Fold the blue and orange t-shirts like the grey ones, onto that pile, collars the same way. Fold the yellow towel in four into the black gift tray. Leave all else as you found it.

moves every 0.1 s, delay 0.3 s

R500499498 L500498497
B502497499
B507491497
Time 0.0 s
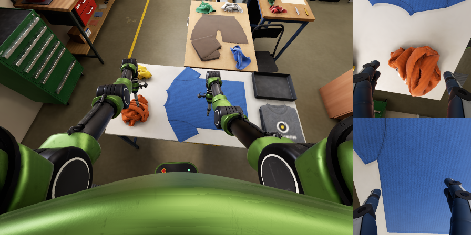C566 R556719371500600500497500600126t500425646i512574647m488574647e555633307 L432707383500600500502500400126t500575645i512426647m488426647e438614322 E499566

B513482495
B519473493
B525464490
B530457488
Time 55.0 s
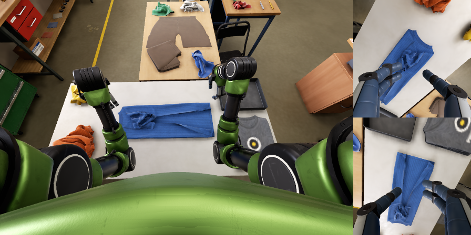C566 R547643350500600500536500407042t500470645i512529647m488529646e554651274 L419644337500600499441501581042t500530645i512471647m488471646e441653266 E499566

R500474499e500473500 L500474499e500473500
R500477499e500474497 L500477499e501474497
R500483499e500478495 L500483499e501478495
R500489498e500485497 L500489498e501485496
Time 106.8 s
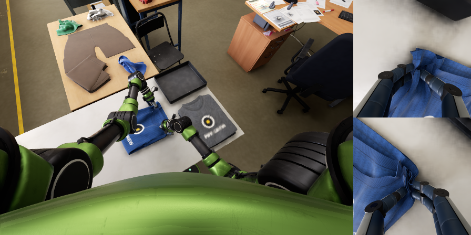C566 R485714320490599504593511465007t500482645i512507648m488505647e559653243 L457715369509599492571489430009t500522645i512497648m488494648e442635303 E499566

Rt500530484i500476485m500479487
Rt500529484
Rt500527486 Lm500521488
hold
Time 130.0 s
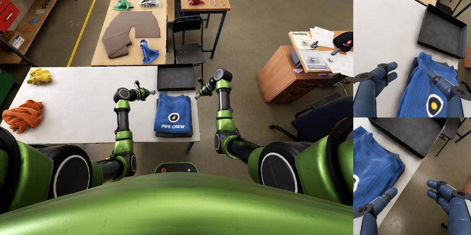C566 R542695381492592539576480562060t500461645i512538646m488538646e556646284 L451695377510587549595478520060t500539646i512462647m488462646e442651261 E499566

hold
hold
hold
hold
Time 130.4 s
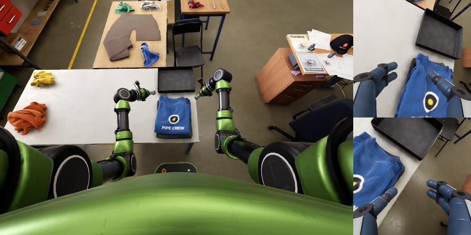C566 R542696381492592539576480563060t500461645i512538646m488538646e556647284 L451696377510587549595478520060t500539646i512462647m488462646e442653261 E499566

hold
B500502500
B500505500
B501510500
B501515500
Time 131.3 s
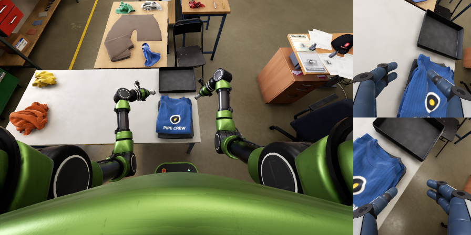C566 R541696381491592539576481563060t500461645i512538646m488538646e555647284 L450696377509587549595478520060t500539646i512462647m488462646e441653261 E499566

B502538500
B502542500
B502546500
B503549500
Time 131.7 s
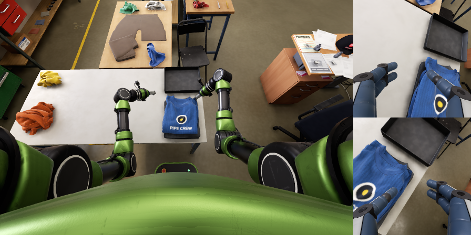C566 R542696381491592539576480563060t500461645i512538646m488538646e556647284 L451696377510587549595478520060t500539646i512462647m488462646e441653261 E499566

B503553501
B503556501
B503559500
B503561500
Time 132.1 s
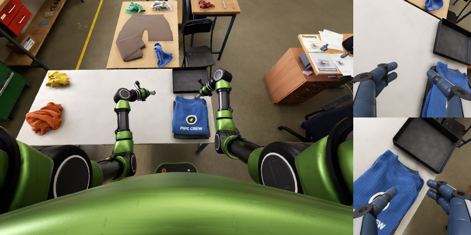C566 R542696381491592539576480563060t500461645i512538646m488538646e556647284 L451696377510587549595478520060t500539646i512462647m488462646e441653261 E499566

B503564501
B503565501
B503567501
B503569501
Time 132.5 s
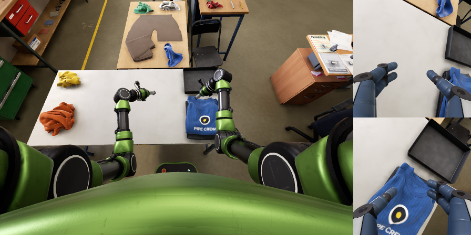C566 R542696381491592539576480563060t500461645i512538646m488538646e556647284 L451696377510587549595478520060t500539646i512462647m488462646e442653261 E499566

B504570501
B504570500
B503570500
B503570501
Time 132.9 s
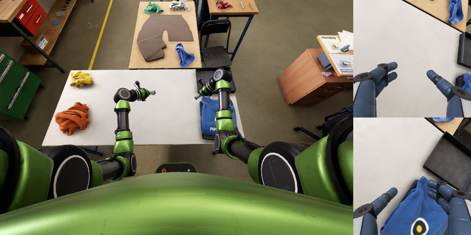C566 R542696381491592539576480562060t500461645i512538646m488538646e556647284 L451696377510587549595478520060t500539646i512462647m488462646e442653261 E499566

B504570501
B504569500
B503568500
B503566501
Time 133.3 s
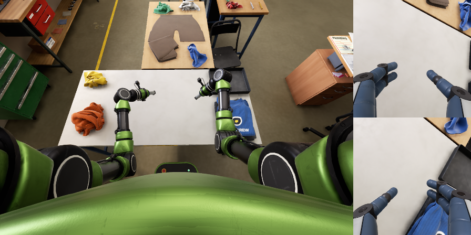C566 R542696381492592539576480562060t500461645i512538646m488538646e553647284 L451696377510587549595478520060t500539646i512462647m488462646e438653261 E499566

B503565501
B503563501
B503560500
B503557500
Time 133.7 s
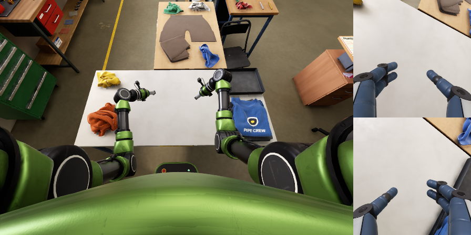C566 R542696381492592539576480562060t500461645i512538646m488538646e553647284 L451696377510587549595478520060t500539646i512462647m488462646e439653261 E499566

B503555501
B503552501
B502548500
B502544500
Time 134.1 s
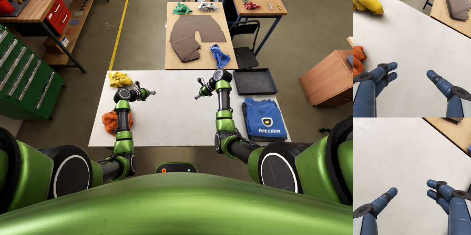C566 R542696381492592539576480562060t500461645i512538646m488538646e557647284 L451696377510587549595478520060t500539646i512462647m488462646e443653261 E499566

B502540501
B502536501
B502532500
B501527500
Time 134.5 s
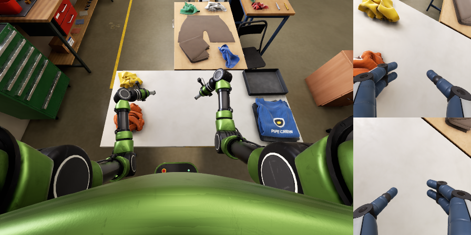C566 R542696381492592539576480562060t500461645i512538646m488538646e555647284 L451696377510587549595478520060t500539646i512462647m488462646e441653261 E499566

B501523500
B501518500
B501513500
B500508500
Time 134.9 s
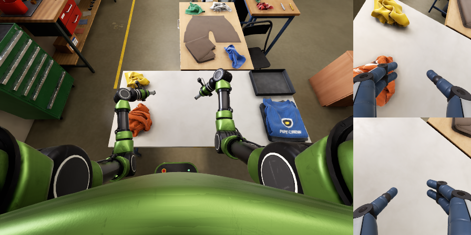C566 R543696381492592539576480562060t500461645i512538646m488538646e556647284 L451696377510587549595478520060t500539646i512462647m488462646e442653261 E499566

hold
hold
hold
hold
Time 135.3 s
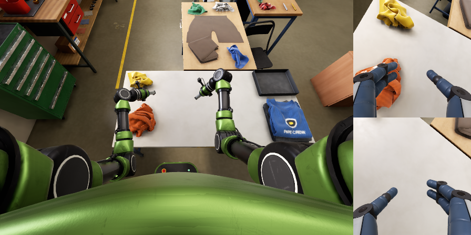C566 R543696381492592539576480562060t500461645i512538646m488538646e557647284 L451696377510587549595478520060t500539646i512462647m488462646e443653261 E499566

hold
hold
L495517507494503503500t500503500i500497500m500497500
L491535515488506506500t500506500i500494500m500494500
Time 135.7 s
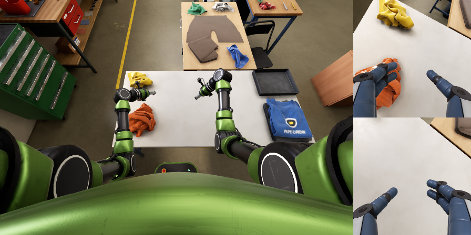C566 R542696381491592539576480562060t500461645i512538646m488538646e556647284 L451696377510587549595478520060t500539646i512462647m488462646e441653261 E499566

L489547522483508508500t500506500
L488550524482509509500
L488549523482509509500
L489546520483508509500
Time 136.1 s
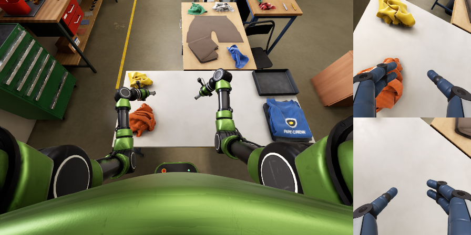C566 R542696381492592539576480562060t500461645i512538646m488538646e557647284 L450701380509590544596482519065t500541646i512460647m488460646e441652266 E499566

L492532513487506506500
L495517506
L498505500
hold
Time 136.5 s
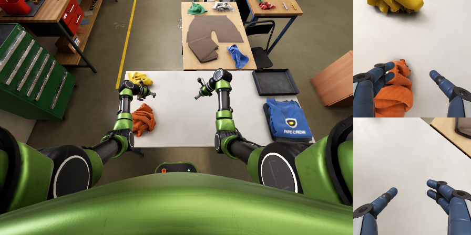C566 R542696381492592539576480562060t500461645i512538646m488538646e556647283 L445720387502598522599496511072t500545646i512456647m488456646e438641293 E499566

hold
hold
L501499498498494501500t500495500i500505500m500505500
L501499498496488502500
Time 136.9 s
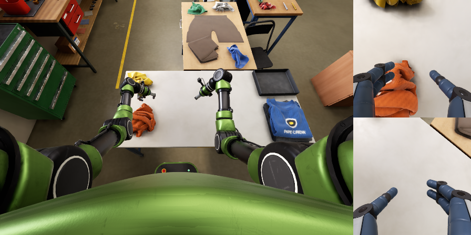C566 R542696381492592539576480562060t500461645i512538646m488538646e556647283 L444723388500598517600498509072t500545646i512456647m488456646e438639296 E499566

L501499497495483503500t500495500i500505500m500505500
L501499496494481503500t500495500i500505500m500505500
L501498496494481503500t500492499i500506499m500506500
L501499496494481503500t500497500i500503500m500503500
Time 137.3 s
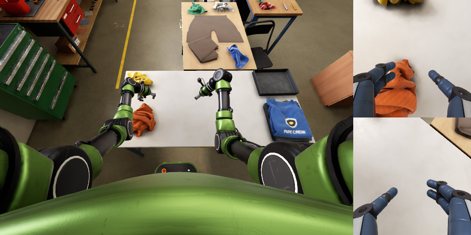C566 R542696381492592539576480562060t500461645i512538646m488538646e556647283 L445723388498599514599500517064t500541646i512460647m488460646e438639295 E499566

L501499497494481503500t500491498i500507499m500507499
L501499497494481503500t500502500i500499500m500499500
L500499497495481503500
L500499497495481503500
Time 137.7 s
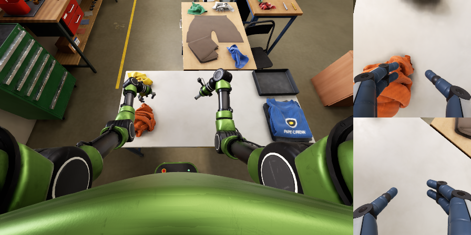C566 R542696381492592539576480562060t500461645i512538646m488538646e556647284 L444723387493599507594504535053t500535645i512465646m488465646e440640295 E499566

L500499496494481503500
L501499496494481503500
L501499496494481503500
L500499497495482503500
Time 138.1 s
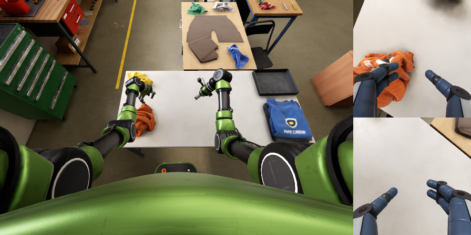C566 R542696381492592539576480562060t500461645i512538646m488538646e556647283 L444723386489599499583510554055t500536645i512465646m488465646e441640294 E499566

L500499498496487503500
hold
hold
L500499498
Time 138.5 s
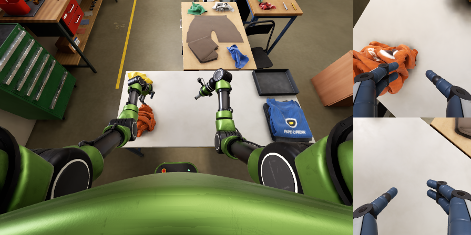C566 R542696381492592539576480562060t500461645i512538646m488538646e556647284 L445723385487598489569517570056t500537645i512464646m488464646e442639296 E499566

hold
hold
R500501499 L500501498
R500508499e500507502 L500507499e500507502
R500517499e500517502 L500516499e500516502
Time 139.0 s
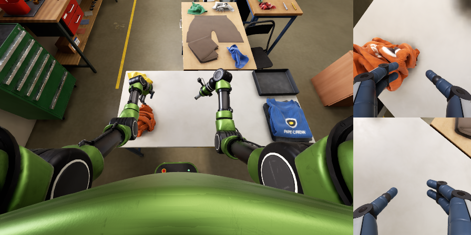C566 R542696381492592539576480562060t500461645i512538646m488538646e556647283 L445723385486598486565520574056t500537645i512464646m488464646e443639297 E499566

R500526499e500524502 L500526499e500523503
R500531499e500527502 L500532499e500524505
R500531499e500527502 L500531499e500525504
R500529499e500527502 L500529499e500525503
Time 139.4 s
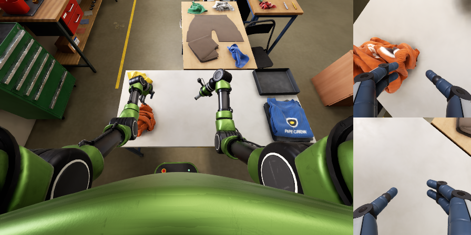C566 R542696381492592539576480562060t500461645i512538646m488538646e556646284 L445723385486598486565520574056t500537645i512464646m488464646e443637297 E499566

R500527499e500527502 L500527499e500526502
R500524498e500527502 L500524499e500527501
R500518499e500524502 L500517499e500525500
R500509499 L500509499
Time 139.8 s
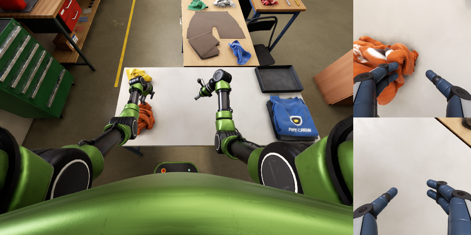C566 R542698381492592539576480563060t500461645i512538646m488538646e556646283 L445724385486598486565520574056t500537645i512464646m488464646e443637297 E499566

hold
hold
hold
L500501498
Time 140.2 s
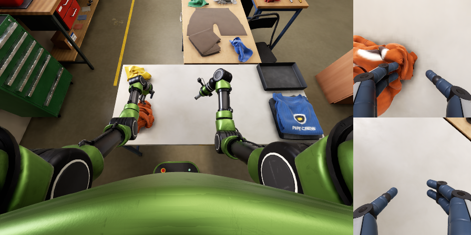C566 R542696381492592539576480562060t500461645i512538646m488538646e556646283 L445723385486598486565520574056t500537645i512464646m488464646e443638297 E499566

L500503498
L500505498
L499506498
L499506498i500501501
L499507498501500499500
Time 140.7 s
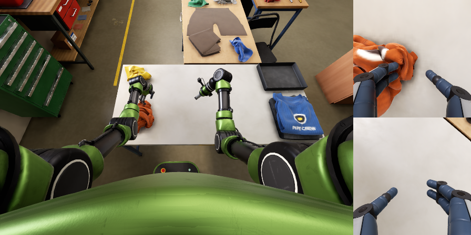C566 R542696381492592539576480562060t500461645i512538646m488538646e556647284 L445723385486598486565520574056t500537645i512464646m488464646e443639297 E499566

L500507498m500501501
L500507498
L499507498
L499507498
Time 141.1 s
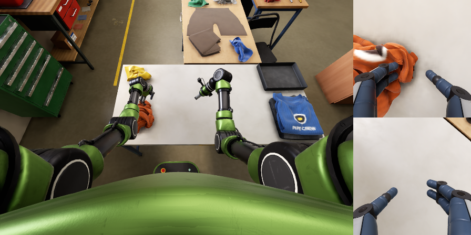C566 R542696381492592539576480562060t500461645i512538646m488538646e556647284 L444726385486598486565520574056t500537645i512464647m488464646e443638298 E499566

L499508498
L500508498
L500508497i500501499
L500498499500500500500m500500499
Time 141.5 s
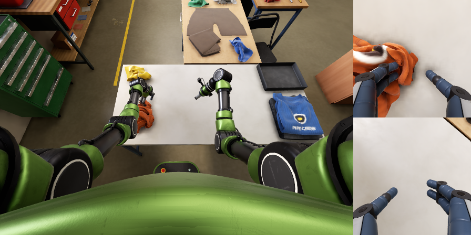C566 R542696381492592539576480562060t500461645i512538646m488538646e556647284 L444728385486598486565519574056t500537645i512464647m488464647e443638298 E499566

Li500502499
Li500502500
hold
hold
